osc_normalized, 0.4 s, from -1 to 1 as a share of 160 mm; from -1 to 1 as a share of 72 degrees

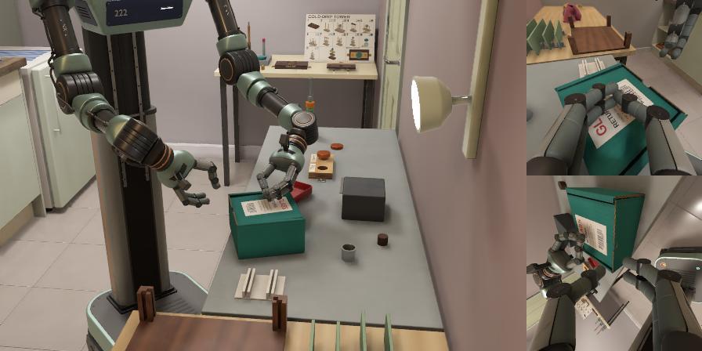R 558 -94 950, 1 71 -70, -25 -68 -69, 24, tips 0 -21 145, 12 20 146, -12 20 146. L 608 47 922, 39 -82 -42, -90 -43 0, 0, tips 0 6 144, 12 -2 146, -12 -2 146. Base. Camera 1620 -735 1521, -73 55 -40, 61 79 -1

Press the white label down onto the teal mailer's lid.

[0.001, 0.002, -0.001, 0.000, 0.000, 0.000, 0.62, 0.000, 0.000, 0.000, 0.000, 0.000, 0.000, 0.000, 0.000, 0.000, 0.071, 0.143, -0.073, -0.004, -0.003, 0.054, 1.00, 0.000, 0.000, 0.000, 0.000, 0.000, 0.000, 0.000, 0.000, 0.000, 0.000, 0.000, 0.000]
